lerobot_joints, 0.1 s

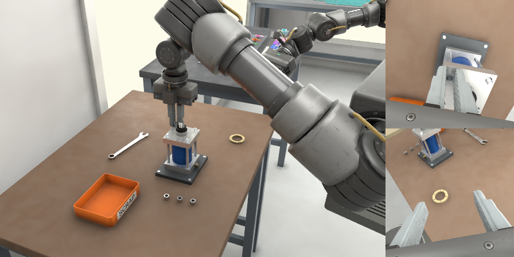R joints 112 65 -122 116 -17 25 -101, 513 -225 156, 22 84 -50, 97 -26 0, 66. L joints 122 5 -129 83 -58 35 -88, 585 109 131, 0 0 -100, -97 -26 0, 12. Torso joints 638. Base. Camera -3 776 658, 53 -67 -53, -78 -62 0
{"right_j1.pos": 112.0, "right_j2.pos": 65.2, "right_j3.pos": -121.8, "right_j4.pos": 115.6, "right_j5.pos": -17.3, "right_j6.pos": 24.6, "right_j7.pos": -101.2, "right_grip.pos": 60, "left_j1.pos": 121.6, "left_j2.pos": 4.9, "left_j3.pos": -129.3, "left_j4.pos": 83.0, "left_j5.pos": -57.7, "left_j6.pos": 35.5, "left_j7.pos": -87.8, "left_grip.pos": 11, "t1.pos": 638.3, "forward.pos": 0.0, "left.pos": 0.0, "turn_left.pos": 0.0}

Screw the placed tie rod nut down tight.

{"right_j1.pos": 112.0, "right_j2.pos": 65.2, "right_j3.pos": -121.8, "right_j4.pos": 115.6, "right_j5.pos": -17.3, "right_j6.pos": 24.6, "right_j7.pos": -101.2, "right_grip.pos": 60, "left_j1.pos": 121.7, "left_j2.pos": 4.8, "left_j3.pos": -129.4, "left_j4.pos": 83.0, "left_j5.pos": -57.5, "left_j6.pos": 35.5, "left_j7.pos": -116.8, "left_grip.pos": 0, "t1.pos": 638.1, "forward.pos": -0.1, "left.pos": 0.0, "turn_left.pos": 0.0}
